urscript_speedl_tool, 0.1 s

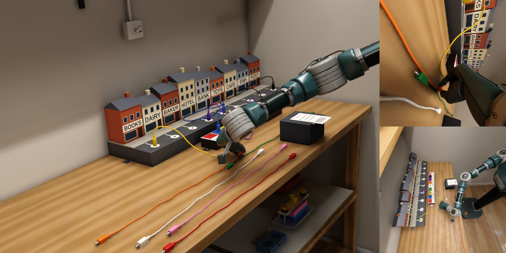R 116 536 1291, 49 71 50, -71 0 70, 0, tips 5 38 123, 17 55 126, 6 43 64, -10 42 56, -21 40 52. Base. Camera 550, -3 32 95, 100 8 0

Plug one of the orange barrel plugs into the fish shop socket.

speedl(in_tool([-0.006, 0.000, -0.008, 0.00, 0.00, 0.00]), a=5)
rq_move(255)
set_thumb([-0.030, -0.070, 0.050])
set_index([-0.017, 0.074, 0.065])
set_middle([0.000, 0.000, 0.000])
set_ring([0.000, 0.000, 0.000])
set_little([0.000, 0.000, 0.000])
set_base([0.000, 0.000, 0.00])
